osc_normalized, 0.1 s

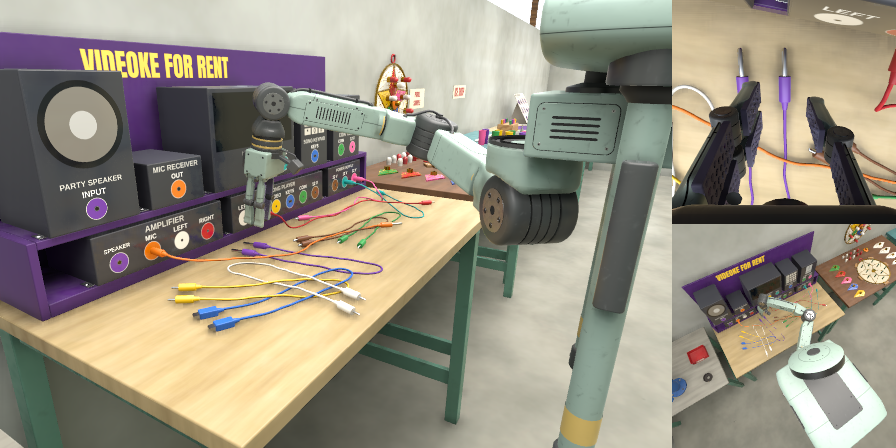R 770 -9 82, 15 2 -99, 16 -99 0, 38. Base. Camera 130 733 369, 49 -82 -31, -86 -52 1

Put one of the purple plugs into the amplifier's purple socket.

[-0.002, 0.000, -0.011, -0.002, -0.011, 0.000, 0.50, 0.000, 0.000, 0.000]
